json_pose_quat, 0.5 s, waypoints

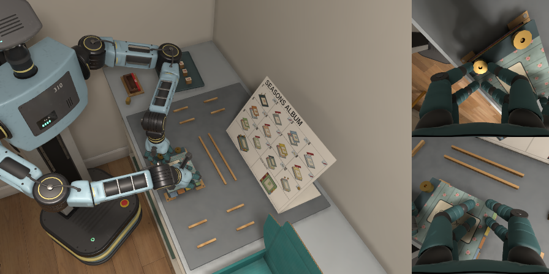R 547 157 73, 6 64 -77, 100 -9 0, 17, tips 19 -16 131, 19 17 131, -19 16 131, -19 -16 131. L 404 154 63, 0 0 -100, 93 36 0, 20, tips 19 18 130, 19 -18 131, -19 -9 127, -19 9 127. Base. Camera 903 -374 1132, -30 53 -79, 84 54 4
{"right": {"position": [0.547, 0.157, 0.073], "rotation": [0.229, -0.695, -0.633, -0.253], "gripper": 0.017, "thumb": [0.019, -0.016, 0.131], "index": [0.019, 0.017, 0.131], "middle": [-0.019, 0.016, 0.131], "ring": [-0.019, -0.016, 0.131]}, "left": {"position": [0.404, 0.154, 0.063], "rotation": [0.001, -0.564, -0.826, 0.002], "gripper": 0.020, "thumb": [0.019, 0.018, 0.130], "index": [0.019, -0.018, 0.131], "middle": [-0.019, -0.009, 0.127], "ring": [-0.019, 0.009, 0.127]}, "base": [0.000, 0.000, 0.000]}

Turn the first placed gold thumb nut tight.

{"right": {"position": [0.547, 0.157, 0.068], "rotation": [0.228, -0.694, -0.633, -0.254], "thumb": [0.019, -0.016, 0.130], "index": [0.019, 0.016, 0.132], "middle": [-0.019, 0.018, 0.133], "ring": [-0.019, -0.020, 0.132]}, "left": {"position": [0.390, 0.155, 0.063], "rotation": [0.002, -0.853, -0.522, 0.002], "gripper": 0.004, "thumb": [0.019, 0.007, 0.127], "index": [0.019, -0.001, 0.125], "middle": [-0.019, -0.002, 0.125], "ring": [-0.019, 0.002, 0.125]}, "base": [-0.001, 0.000, 0.000]}
